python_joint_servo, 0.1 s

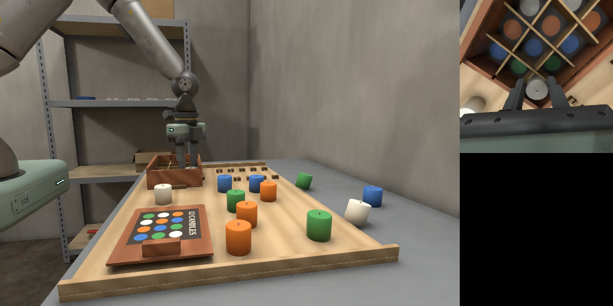R joints -38 31 -24 117 21 37 45, 466 142 863, 0 0 -100, 71 71 0, 37. Torso joints 496. Base. Camera 472 -553 1013, 16 97 -16, 99 -17 -1
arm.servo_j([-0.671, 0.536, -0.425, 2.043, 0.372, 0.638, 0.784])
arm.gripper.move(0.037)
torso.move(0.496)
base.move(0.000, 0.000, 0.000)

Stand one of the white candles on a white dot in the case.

arm.gripper.move(0.047)
